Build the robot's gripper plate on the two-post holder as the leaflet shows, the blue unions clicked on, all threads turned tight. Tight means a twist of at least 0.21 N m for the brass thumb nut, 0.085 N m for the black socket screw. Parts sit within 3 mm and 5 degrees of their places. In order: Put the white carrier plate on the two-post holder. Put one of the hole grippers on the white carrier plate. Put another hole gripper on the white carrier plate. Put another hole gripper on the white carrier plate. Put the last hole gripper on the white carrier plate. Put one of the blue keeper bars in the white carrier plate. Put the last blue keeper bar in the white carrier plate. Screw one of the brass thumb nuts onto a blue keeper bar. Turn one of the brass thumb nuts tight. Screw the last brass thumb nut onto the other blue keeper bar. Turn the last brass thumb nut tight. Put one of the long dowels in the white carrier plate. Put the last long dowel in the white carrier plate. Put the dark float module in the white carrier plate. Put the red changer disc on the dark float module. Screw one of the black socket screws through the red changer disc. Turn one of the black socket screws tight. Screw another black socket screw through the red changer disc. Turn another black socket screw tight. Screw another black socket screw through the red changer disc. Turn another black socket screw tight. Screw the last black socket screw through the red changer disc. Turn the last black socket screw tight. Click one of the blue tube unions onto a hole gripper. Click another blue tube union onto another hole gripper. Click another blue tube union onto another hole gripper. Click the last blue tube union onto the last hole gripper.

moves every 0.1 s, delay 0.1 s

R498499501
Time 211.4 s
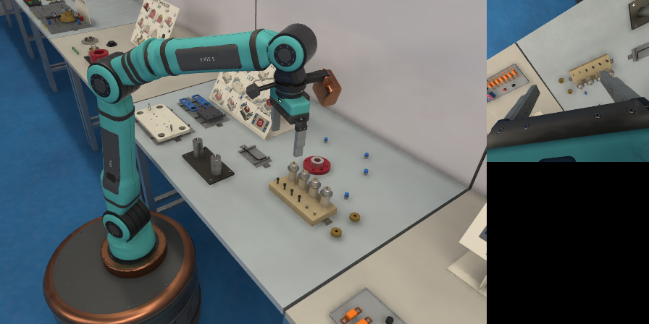C536 R525635452500600500463500593110

R499499501 B499495500
B497484500
R499499499 B493468500
B490454500
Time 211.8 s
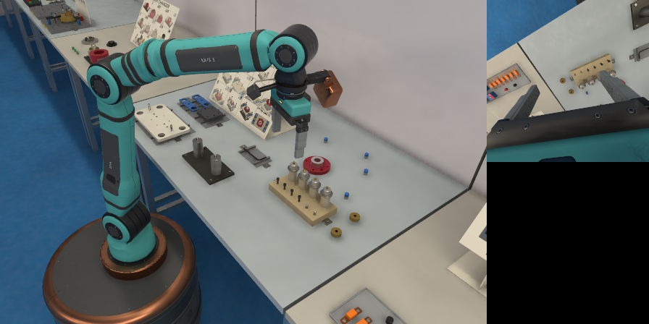C536 R526635449500600500463500593110

B489445500
B489443500
B489445500
B490453500
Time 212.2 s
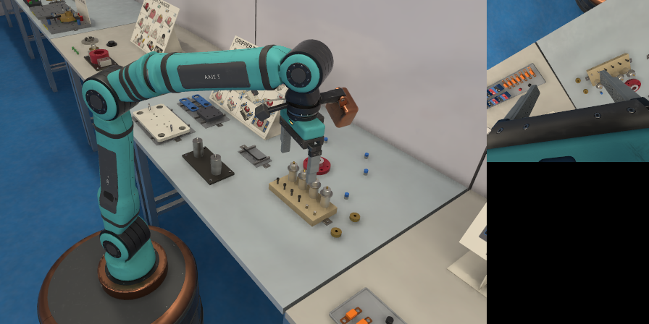C536 R531635423500600500463500593110

B493466500
B496482500
hold
hold
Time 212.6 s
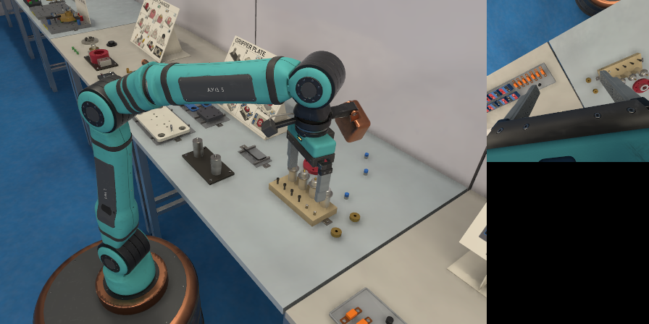C536 R532635414500600500463500593110

hold
hold
hold
hold
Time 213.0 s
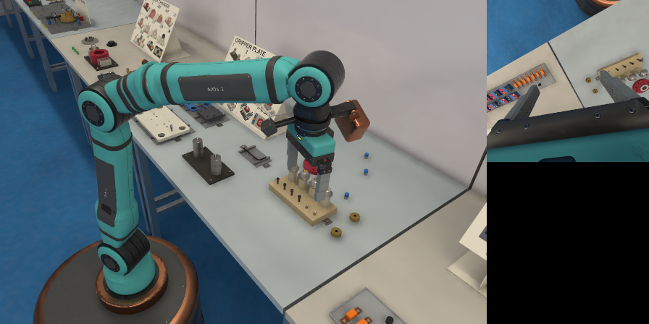C536 R532635414500600500463500593110

R495496508500497500470
R490495516500493500500
R482497531500487500500
R474502543500481500500
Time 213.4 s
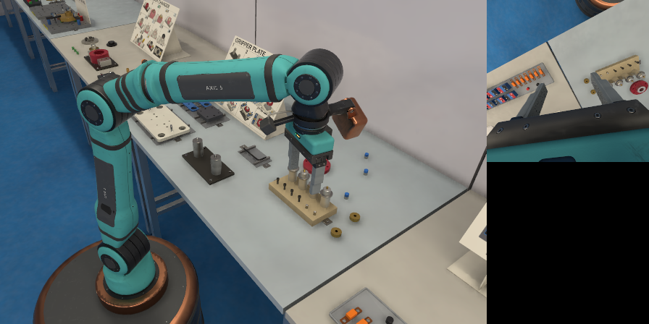C536 R530635417499600500458500591080

R469507554500477500500
R466512560500475500500
R465515562500474500500
R465517562500473500500
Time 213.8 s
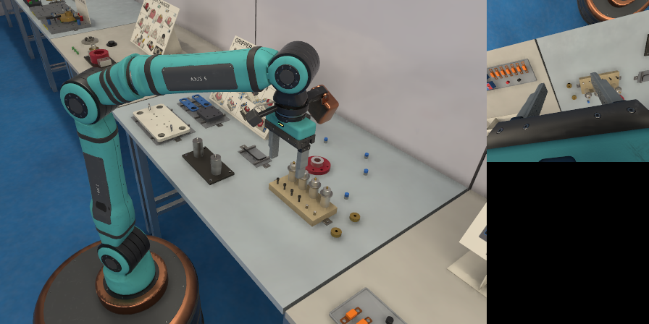C536 R521638434499600499437500578080

R465519562501473499500
R465520562501473500500
R464520563501474500500
R465520563501474500500
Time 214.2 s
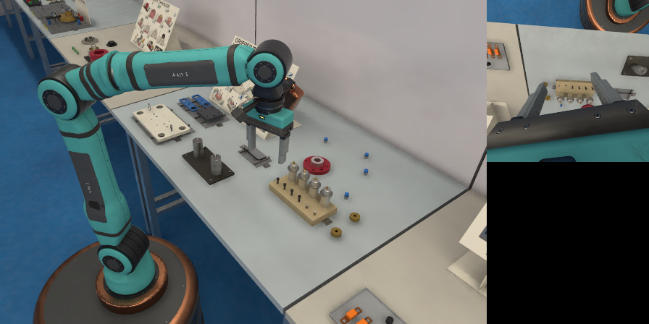C536 R511644453500600499418500557080

R464520563501473500500
R465520562501473500500
R465520562501473500500
R465520562501473500500
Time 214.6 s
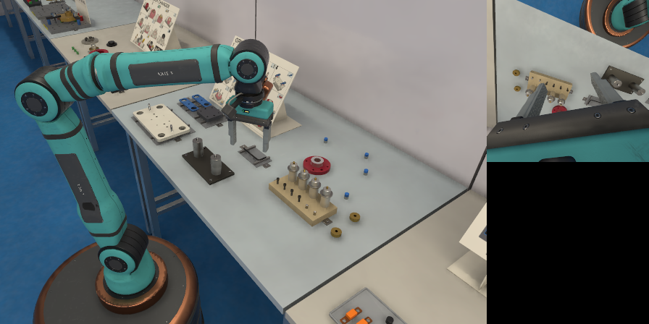C536 R501651472500600499405500531080

R465521562501473500500
R465521562501473500500
R465522562501473500500
R465522561501473500500
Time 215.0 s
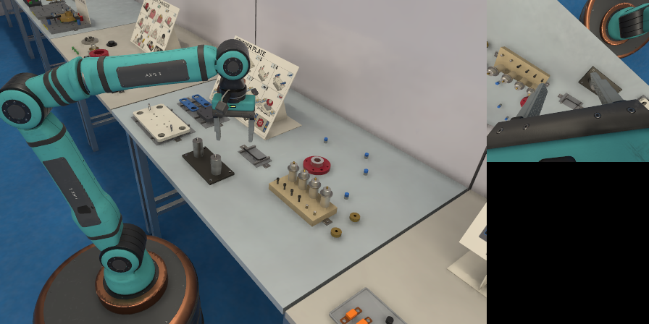C536 R491657491500600499400500503080

R465523561501473500500
R466524561501473500500
R467526560501474500500
R467527559501474501500
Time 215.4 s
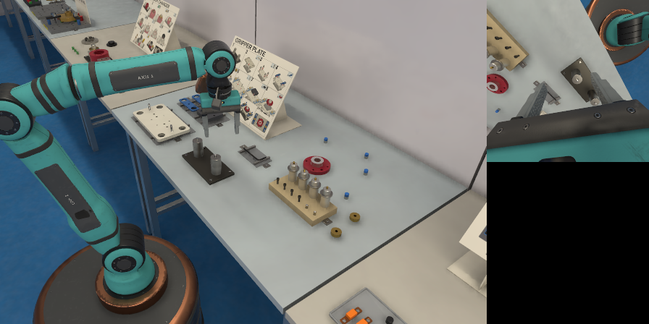C536 R481665510501600499403500475080

R469530555501474501500
R472532550501475501500
R478531538501480501500
R485526526502485500500
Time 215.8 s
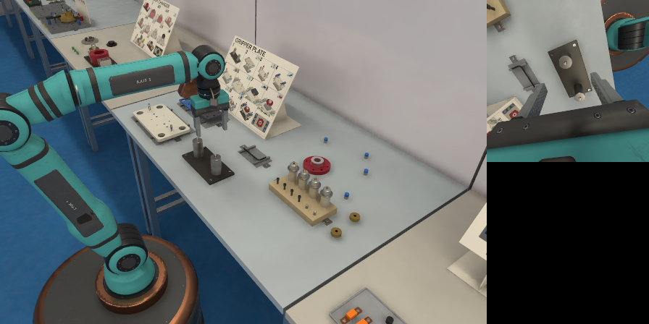C536 R472675525500600499413500451080

R491517514502491500500
hold
hold
R499500501
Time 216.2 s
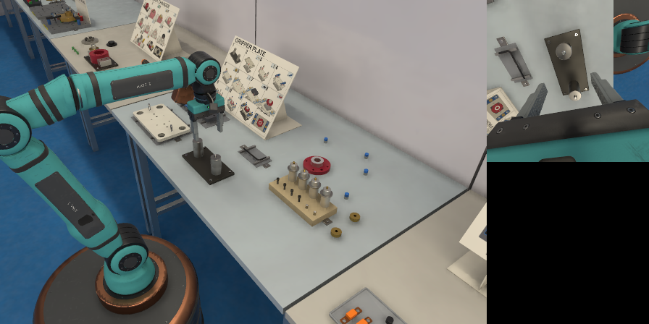C536 R470679529500600500417500444080

hold
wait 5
R494495506
R488492514
R477492528
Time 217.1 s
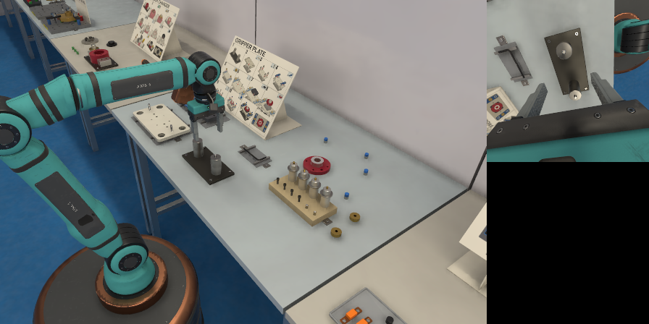C536 R470679530500600500417500444080

R468495540
R461500550
R456504556
R454507559500500501500
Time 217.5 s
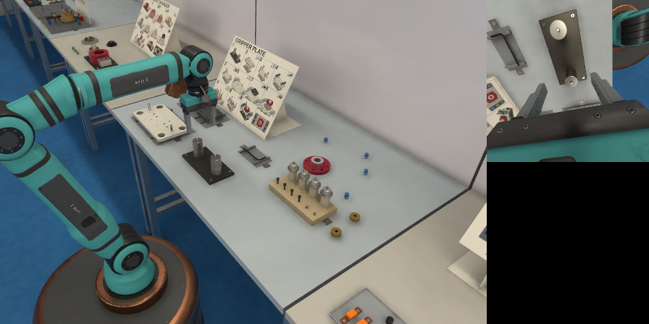C536 R461677541501600500417501444080

R453509560
R453510560
R453510560
R453511560
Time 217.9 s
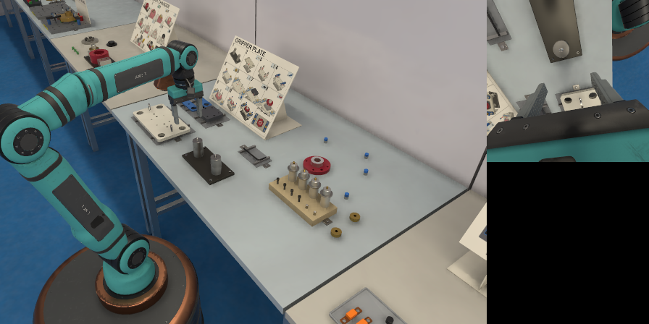C536 R448680560501600499417500444080

R453511560
R453512560
R453512560
R453512560
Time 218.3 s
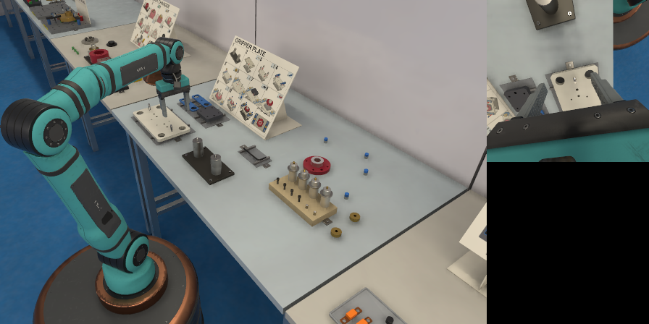C536 R434684578501600499417500444080

R453512560
R453513560
R453513560
R454514559
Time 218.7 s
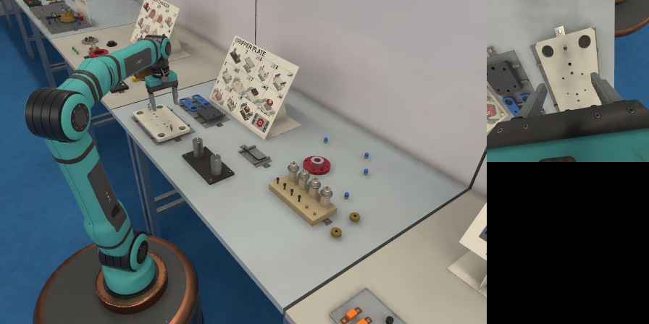C536 R420687596501600499417500444080

R454515558
R456517556
R459519552
R468519541
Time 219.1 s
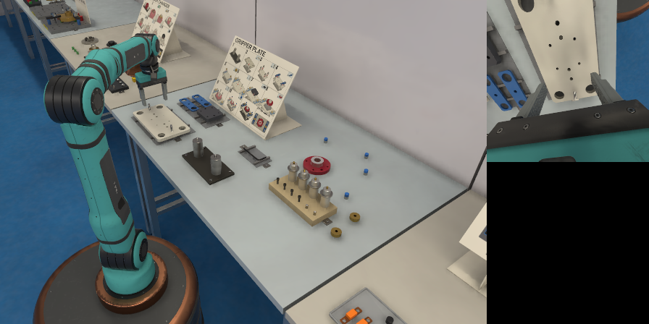C536 R407692614500600499417500444080

R477517528
R487512516
R493506507
hold
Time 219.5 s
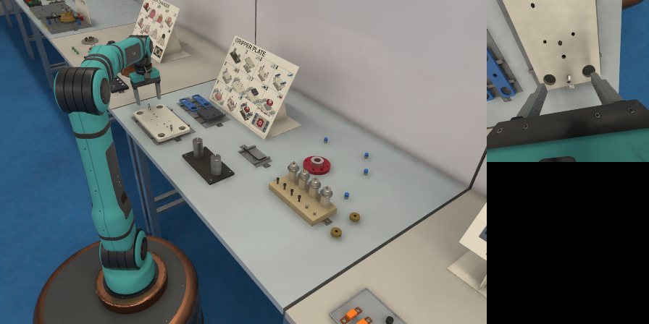C536 R400697623500600499417500444080

hold
hold
hold
R499507500498500498500
R499516500495499496500
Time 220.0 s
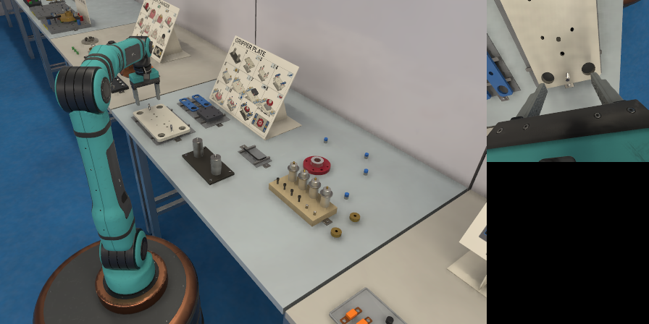C536 R400698624500600500417500444080

R499524500491499494500
R500527499489499492500
R500525498487500491500
R501523497486500490500
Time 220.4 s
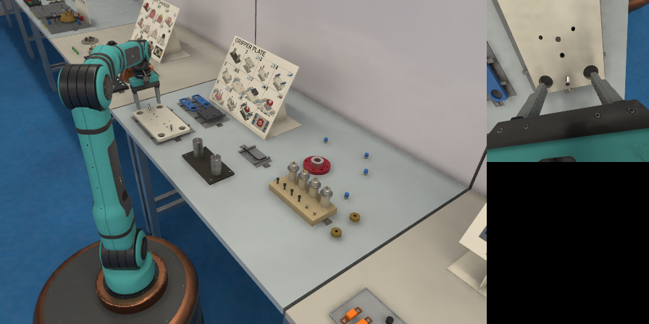C536 R400705624506599491417500444080

R501518496485500490500
R502513496486500490500
R501507496490500493500
hold
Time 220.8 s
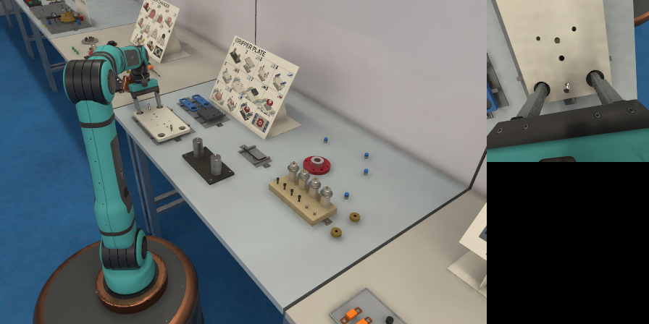C536 R400711623516596476417500444080

hold
R500499499499500499500
hold
R500499499500500500460
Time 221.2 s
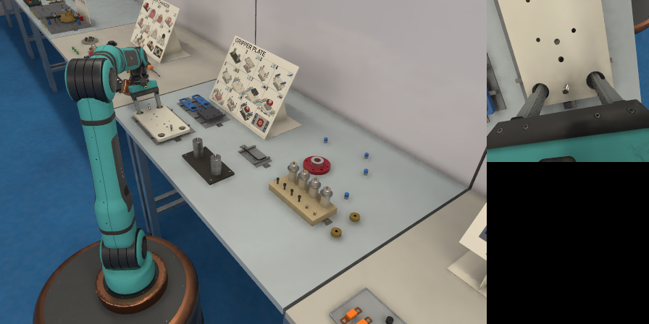C536 R400711623518595473417500444080

R500499499500500500460
R500499499500500500460
R500499499500500500490
R499499499500500500490
R499499499500500500490
hold
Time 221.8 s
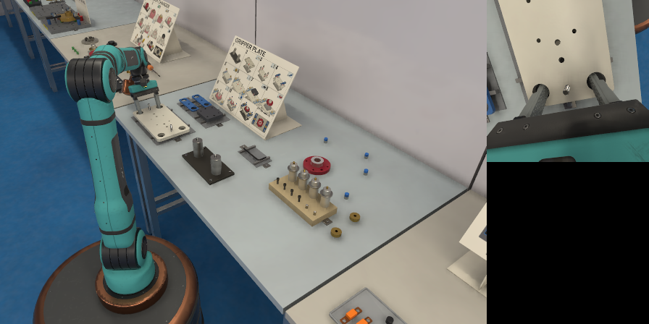C536 R400712623518595473417500444074

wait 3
R500489498499500499500
R501478496498500499500
R508463488
R517451476
R526447464495500496500
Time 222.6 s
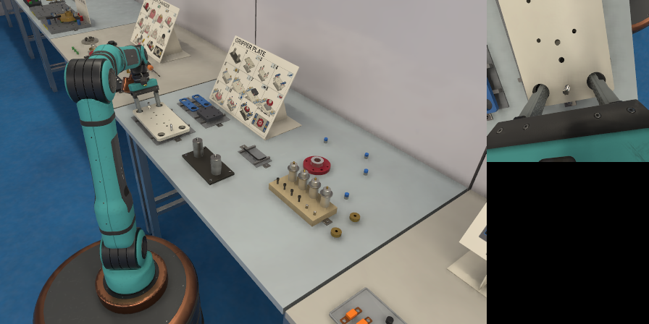C536 R401706622517595475417499444074

R533452454
R539460447
R543468442
R545473440
